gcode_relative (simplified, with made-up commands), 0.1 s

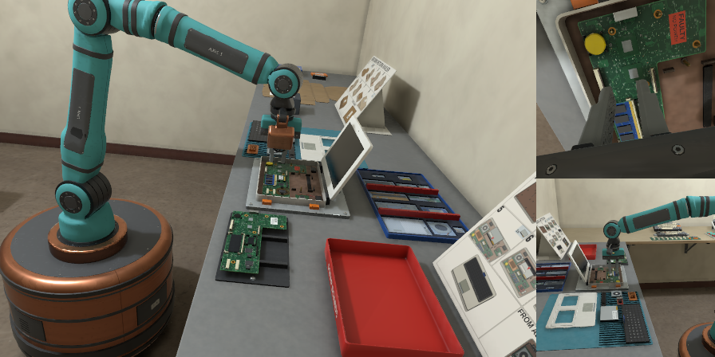R 387 560 48, -1 0 -100, 36 93 0, 23. Camera 1367 155 478, -84 33 -43, 32 94 9

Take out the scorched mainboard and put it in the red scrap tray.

G91 G1 X5.9 Y-1.9 Z-2.2
